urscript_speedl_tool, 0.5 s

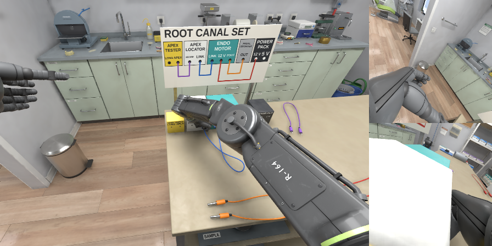R 86 522 565, -3 96 27, 100 1 8, 4, tips 13 28 90, 15 51 92, 6 38 52, -8 36 47, -19 35 43. L -256 144 276, 35 47 81, 92 -32 -21, 81, tips 13 10 103, 18 -89 104, 3 -89 105, -11 -90 102, -24 -88 86. Base. Head -7 41. Camera 554, 0 66 75, 100 0 0

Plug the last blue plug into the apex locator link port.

speedl(in_tool([0.000, 0.001, -0.001, 0.01, 0.01, -0.01]), a=5) # right
rq_move(255) # right
set_thumb([0.000, 0.000, 0.000]) # right
set_index([-0.001, 0.001, 0.003]) # right
set_middle([0.000, 0.000, 0.000]) # right
set_ring([0.000, 0.000, 0.000]) # right
set_little([0.000, 0.000, 0.000]) # right
speedl(in_tool([0.000, 0.000, -0.001, 0.00, 0.00, 0.00]), a=5) # left
rq_move(0) # left
set_thumb([0.000, 0.000, 0.000]) # left
set_index([0.000, 0.000, 0.000]) # left
set_middle([0.000, 0.000, 0.000]) # left
set_ring([0.000, 0.000, 0.000]) # left
set_little([0.000, 0.000, 0.000]) # left
set_base([0.000, 0.000, 0.000])
set_head([0.00, 0.00])
